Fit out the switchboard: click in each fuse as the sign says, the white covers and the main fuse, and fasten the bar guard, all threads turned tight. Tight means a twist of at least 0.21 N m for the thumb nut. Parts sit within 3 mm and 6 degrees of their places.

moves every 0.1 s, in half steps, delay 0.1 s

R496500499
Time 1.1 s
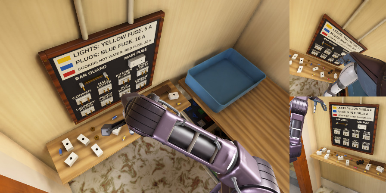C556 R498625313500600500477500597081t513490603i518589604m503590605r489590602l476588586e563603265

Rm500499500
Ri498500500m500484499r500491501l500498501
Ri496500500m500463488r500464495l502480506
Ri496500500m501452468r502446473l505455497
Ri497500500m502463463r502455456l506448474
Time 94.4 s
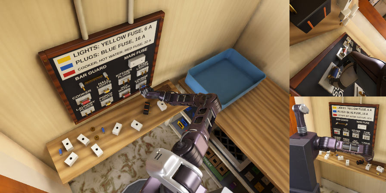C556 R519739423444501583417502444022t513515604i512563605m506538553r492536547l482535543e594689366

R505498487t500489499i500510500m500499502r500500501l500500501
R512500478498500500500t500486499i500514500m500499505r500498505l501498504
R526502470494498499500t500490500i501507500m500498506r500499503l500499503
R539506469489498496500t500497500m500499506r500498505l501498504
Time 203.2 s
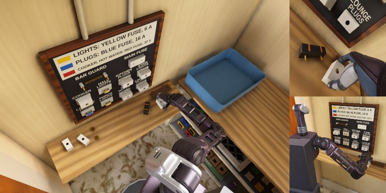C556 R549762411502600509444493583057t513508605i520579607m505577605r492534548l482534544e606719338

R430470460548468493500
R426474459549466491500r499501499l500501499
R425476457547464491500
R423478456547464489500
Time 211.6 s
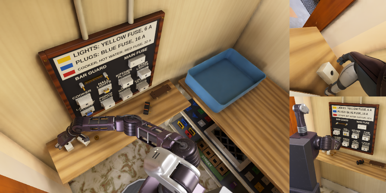C556 R414764340484597520421500438075t513495605i520583605m505583606r492534556l482533550e503713346

R501518494i500494500m500496500
R501522494500498500500t500504500i500494500m500496500
R499522496t500504500i500494500m500496500
R498518500t500504500i500494500m500495500
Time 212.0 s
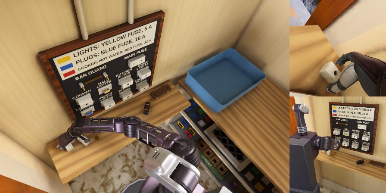C556 R414768340484597520422500438062t513501605i520575605m505578606r492534556l482533550e503715345

R498512500t500504500i500494500m500495500
R500506500t500504500i500495500m500495500
Rt500504500i500495500m500495500
Rt500504500i500495500m500495500
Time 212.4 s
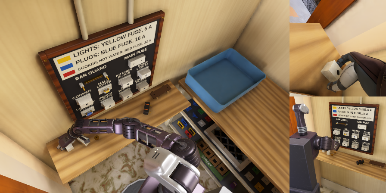C556 R413771340484597520422500438051t513506605i520568605m505572606r492534556l482533550e502715343

Rt500504500i500495500m500495500
Rt500504500i500495500m500495500
Rt500504500i500496500m500494500
Rt500504500i500496500m500494500
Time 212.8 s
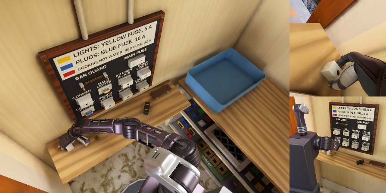C556 R413771340484597520422500438041t513510605i520562605m505566606r492534556l482533550e502715343

Rt500504500i500496500m500494500
Rt500505500i500496500m500494500
Rt500505500i500501500m500494500
Rt500501500i500499500m500499500
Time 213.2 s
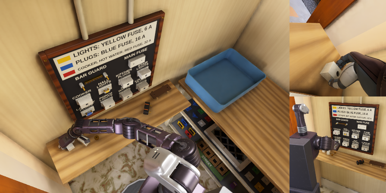C556 R413770340484597520422500438033t513514605i520559605m505559606r492534556l482533550e502715343

Rt501515497i499493498m500493497r500500499l501500499
R500500498t502530491i498485496m499487494r500500497l501500498
Rt504539485i498481494m499481491
Rt503537485m499482492l501500498
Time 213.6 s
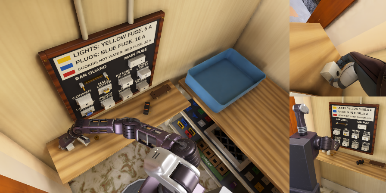C556 R413771340484597520422500438030t513516604i519558605m505558605r492534554l482533549e502715343

Rt504538484i498480493m500480491r500500498l501500498
Rr500500498
Rr500500498l500500498
R500492498
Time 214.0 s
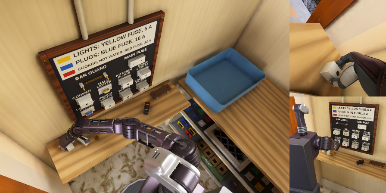C556 R413771340484597520422500438029t513516604i520558605m507558605r492533552l483533547e502715343

R502478498r500500498l500500498
R508460502503506505500
R519442506508512510500
R535434511515520517500r500501498l500501499
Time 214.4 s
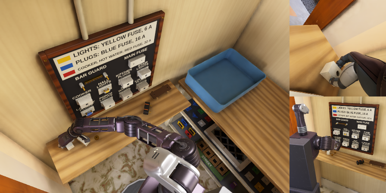C556 R414765341483596522420500440029t513516605i520558605m508558605r492533550l482533545e504715346

R548430515519528526500
R558432517522536533500
R561432520523540537500
R561432522523540541500r500501499l500501499
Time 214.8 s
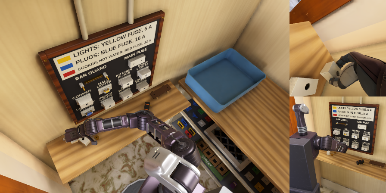C556 R424751345472587540410491457029t513516605i520558605m508558605r492534548l482534544e518718356

R559436524520540543500
R558440526518540544500
R556444527516538546500
R556448527515536548500
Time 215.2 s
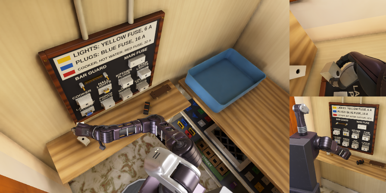C556 R436737352462570560408466481029t513516605i520558605m508558605r492535548l482535543e533727355

R554452527513534547500r499501499
R555454529512532551500
R557458531510530553500
R559460534510530555500
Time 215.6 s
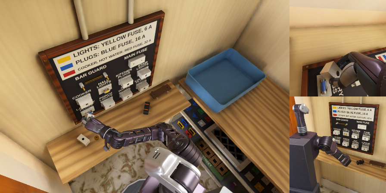C556 R448726359456549575423436497029t513516605i520558605m508558605r491536547l482535543e545737348

R558462536509528557500e543530457
R560462536509526557500e537522465
R562464539509526557500e530516471
R563464541511526557500
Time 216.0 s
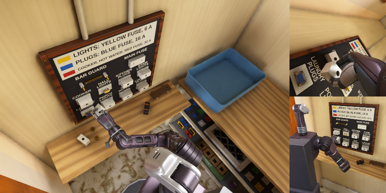C556 R461717367456527586455411504029t513516605i520558605m508558605r491536547l482535543e555743340

R565464543511524557500
R559468542510520551500
R545476539508516540500
R524486531505512527500
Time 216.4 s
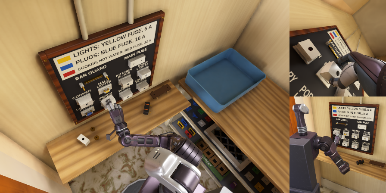C556 R474709375463504593492400501029t513516605i520558605m508558605r491536547l482535543e559744337

R504494521
R496498511
hold
hold
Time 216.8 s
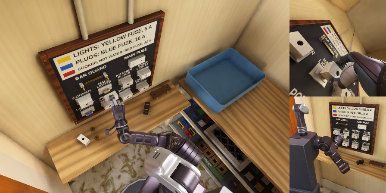C556 R475708380467500594500400500029t513516605i520558605m508558605r491536547l482535543e558744337

R498500498
Rt505538484i498481494m497480491
hold
hold
hold
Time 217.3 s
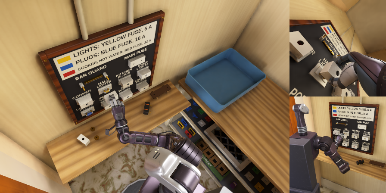C556 R475708380467500594500400500029t514516605i521558605m507558605r491536547l482535543e557744338

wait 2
R496500497
hold
R498498498
hold
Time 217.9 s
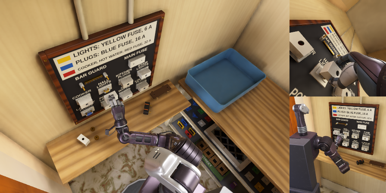C556 R475708380467500594500400500029t514516605i521558605m507558605r491536547l482535543e557744337

hold
R496498501
R493498507500500502500
R487496514498498502500
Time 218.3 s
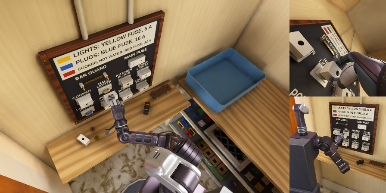C556 R475707380467500594500400500029t514516605i521558605m507558605r491536547l482535543e557744338

R484496517
R484496517
R486498518500498500500
R486500518
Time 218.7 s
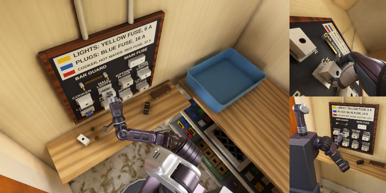C556 R472707384466501594501400501029t514516605i521558605m507558605r491536547l482535543e554743339

R486500518
R485498515
R485498515
R486500518
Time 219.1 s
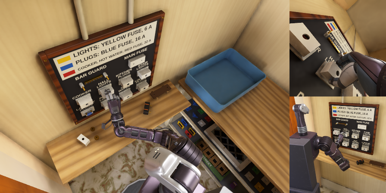C556 R469707388465501594501400501029t514516605i521557605m507557605r491536547l482535543e552742341

R483502523
R481502527t503539484m498482492
R480502529
hold
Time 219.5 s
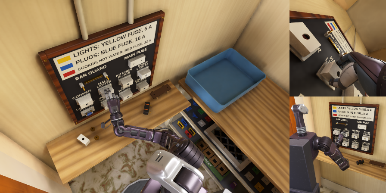C556 R469707389465501594501400501029t512514604i520555605m506556604r491536547l482535543e550741342

R483504525
hold
hold
hold
R491506515t503522496i499491498m500492498
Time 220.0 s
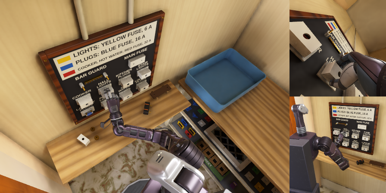C556 R468706389465501594502400501029t511514604i520555605m505555603r491536547l482535543e549741342

R499504506t501500500i500499500m500499500
R502504500t500498500i500502500m500502500
R505502493t500496500i500504500m500503500
R511502484t500492499i500510500m500510500r500500501l500500501e515502499
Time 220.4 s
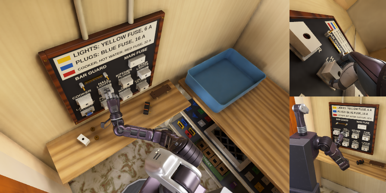C556 R468707389465501594501400501033t511512604i520558605m506558604r491536547l482535543e550742341

R515502474500500500500t501483499i500525499m500525500r501497503l500499503e517504495
R514506462494498501500t501478498i499527499m500532500r500499505e517508485
R509514453488494500500t501483499i499519500m500523501r500499503l501499505
R499526445478488498500t501491499i500509499m500510500r500500502
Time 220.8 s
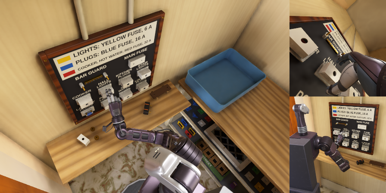C556 R471708383464504593501400505078t512494604i520583605m506585605r492534551l482534546e553743340

R487538442468482496500i500503500r500500502l501499503
R474548444459476492500
R466556444453472489500t500501500r500500502l500500501
R461560448452468487500r500500502l500500501
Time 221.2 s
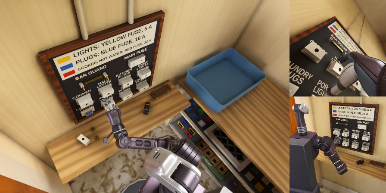C556 R468717372452528583495404529081t513489603i520589604m506590605r492534553l482533549e556746332

R459558451454466485500e501502496
R458556455454464483500r500500502e499496514
R459554461457462481500e497490526
R458554465458462477500e493484535
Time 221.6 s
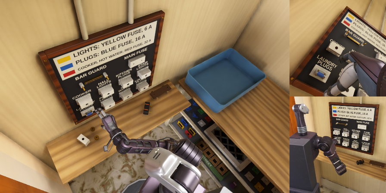C556 R459731361440557556475420555081t513490603i520589604m506590605r492534555l482533550e555747330

R457554471460464474500e485478546
R454554477461466468500
R452554483462466464500
R452554487465468463500
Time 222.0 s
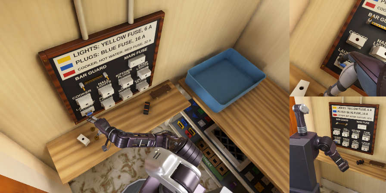C556 R450743355444580521446445564081t513490603i520589604m506590605r492534556l482533550e552743339

R449558488465472461500
R447560492466474455500
R448558494468478455500
R458552496475484462500
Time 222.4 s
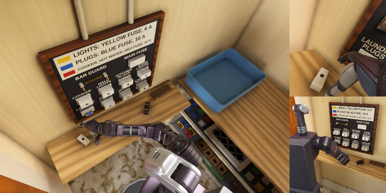C556 R440755352469595491423480560081t513490603i520589604m506590605r492534556l482533550e540736348

R471546494483488472500
R487532495
R496520497497498495500
hold
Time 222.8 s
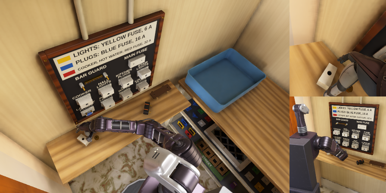C556 R435764351486597479417500556081t513490603i520589604m506590605r492534556l482533550e529731349

hold
hold
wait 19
R497504493t500511502i500493501m500494501
R494510491
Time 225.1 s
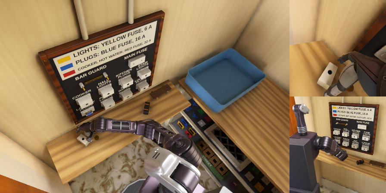C556 R435765351486597479417500556081t513490603i520589604m506590605r492534556l482533550e529731349

R492516488i500494500m500494500
R492518486502502500500t500505500i500496500m500496500
R494518489t500504500i500495500m500496500
R496516491i500494500m500495500
